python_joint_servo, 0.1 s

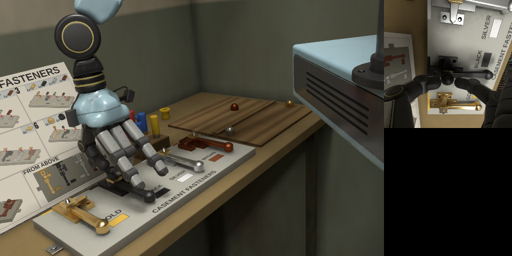R joints -34 55 41 105 -49 43 -125, 329 569 63, -5 -5 -100, -67 -74 7, 25, tips 0 -26 157, 30 119 162, 0 23 161, -30 117 164. Torso joints 622. Base. Camera -372 403 401, 94 -1 -35, -6 -99 -11
arm.servo_j([-0.592, 0.964, 0.710, 1.840, -0.861, 0.754, -2.183])
arm.gripper.move(0.025)
arm.move_thumb(0.000, -0.026, 0.157)
arm.move_index(0.030, 0.119, 0.162)
arm.move_middle(0.000, 0.023, 0.161)
arm.move_ring(-0.030, 0.117, 0.164)
torso.move(0.622)
base.move(0.000, 0.000, 0.000)

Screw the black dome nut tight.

arm.servo_j([-0.536, 1.021, 0.816, 1.837, -0.997, 0.848, -2.526])
arm.gripper.move(0.024)
arm.move_thumb(0.000, -0.024, 0.157)
arm.move_index(0.030, 0.124, 0.158)
arm.move_middle(0.000, 0.023, 0.160)
arm.move_ring(-0.030, 0.122, 0.160)
